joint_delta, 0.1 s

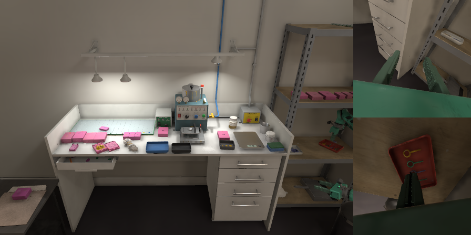R joints 61 -6 36 63 147 109 -69, 244 -655 627, 5 -3 -100, -45 -90 0, 3. L joints -70 -40 27 77 73 55 97, 292 -44 611, 90 -33 -28, -34 -94 0, 58. Torso joints 269. Base. Camera 426 1376 1633, 49 -75 -44, -84 -54 0

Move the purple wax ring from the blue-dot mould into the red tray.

R480494456519572387635497 B500500500
